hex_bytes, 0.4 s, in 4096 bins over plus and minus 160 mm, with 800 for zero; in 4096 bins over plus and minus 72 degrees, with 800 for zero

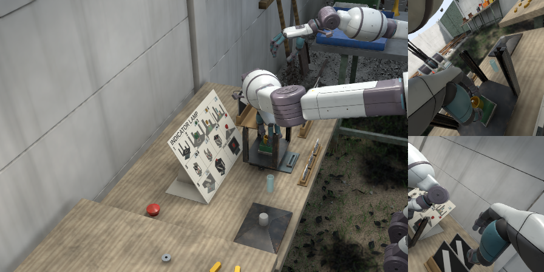R 295 932 1930, -43 90 -1, -90 -43 -1, 53, tips 22 22 153, 33 94 155, 9 95 154. L 198 1159 1616, 1 100 1, -56 0 83, 26, tips 22 -34 153, 34 -80 155, 9 -80 154. Base. Camera 2029, -4 57 82, 100 6 0

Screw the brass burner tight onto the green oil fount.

8008008008008008008E38008008008008008008008008007F67F97F880180B7F6C497F98848148097B38128027C381B800800800
